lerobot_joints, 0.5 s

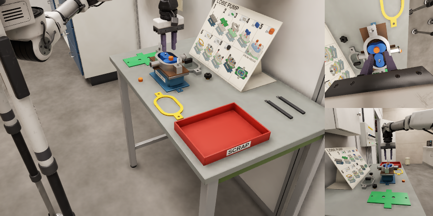R joints -29 102 82 102 76 95 34, 692 -199 164, -1 0 -100, -95 31 1, 32. Torso joints 607. Camera -76 -941 633, 56 58 -58, 70 -71 -3
{"j1.pos": -28.6, "j2.pos": 102.0, "j3.pos": 82.2, "j4.pos": 101.8, "j5.pos": 76.3, "j6.pos": 95.1, "j7.pos": 33.6, "grip.pos": 29, "t1.pos": 607.5}

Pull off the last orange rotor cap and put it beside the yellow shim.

{"j1.pos": -27.7, "j2.pos": 99.1, "j3.pos": 85.9, "j4.pos": 102.2, "j5.pos": 80.1, "j6.pos": 92.0, "j7.pos": 34.7, "grip.pos": 0, "t1.pos": 607.5}
